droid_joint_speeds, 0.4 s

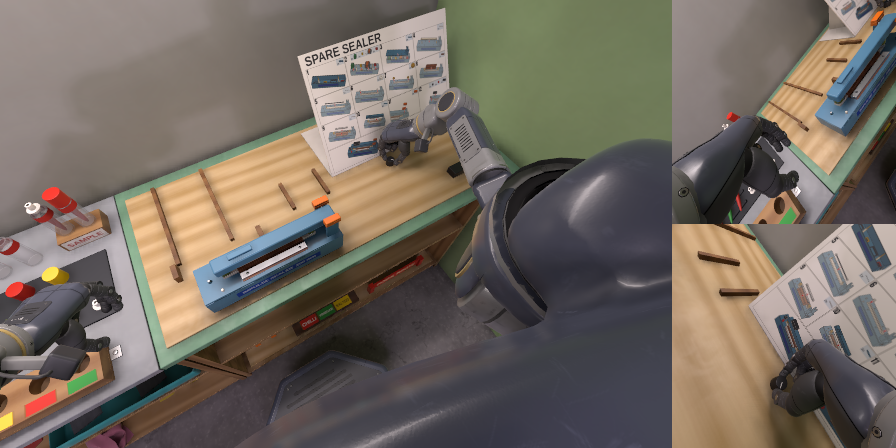R joints 65 46 -53 53 67 -66 -62, 521 -459 29, -1 0 -100, 88 48 0, 8, tips 15 30 124, 15 63 125, 7 44 71, -9 40 63, -21 39 57. L joints 92 68 -101 133 54 -62 21, 363 223 186, 0 0 -100, -93 38 0, 38, tips 15 -21 124, 24 -74 125, 6 -73 125, -10 -40 66, -21 -39 59. Torso joints 618. Base. Head -30 60. Camera 91 -34 682, 43 -25 -87, -50 -87 0

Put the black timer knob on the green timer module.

[0.39, -0.07, -0.08, 0.79, -0.12, -0.41, 0.41, 1.00, 0.000, 0.000, 0.000, 0.000, 0.000, 0.000, 0.000, 0.000, -0.006, 0.000, 0.000, -0.007, -0.001, -0.001, -0.004, 0.00, 0.00, 0.00, 0.00, 0.00, 0.00, 0.00, 0.61, 0.000, 0.000, 0.000, 0.000, 0.000, 0.000, 0.000, 0.000, 0.000, 0.000, 0.000, 0.000, 0.000, 0.000, 0.000, 0.000, 0.000, 0.000, 0.000, 0.00, 0.00]
